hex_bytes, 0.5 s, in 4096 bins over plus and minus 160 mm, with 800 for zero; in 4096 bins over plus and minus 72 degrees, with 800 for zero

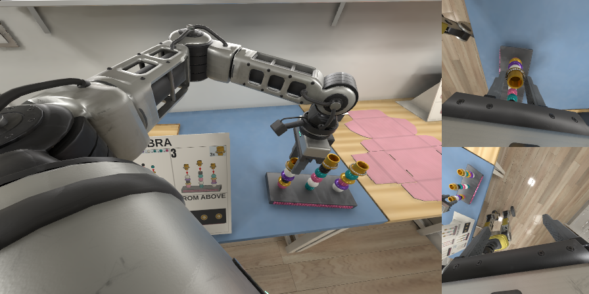R 437 -7 -76, 0 100 0, 72 0 -70, 110. L 207 357 265, 0 100 0, 18 0 98, 40. Base. Head 44 48. Camera 516, 0 74 67, 100 0 0

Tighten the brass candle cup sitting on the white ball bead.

8008008008008008000007FD7FD8017FE800172A1E800800800800800
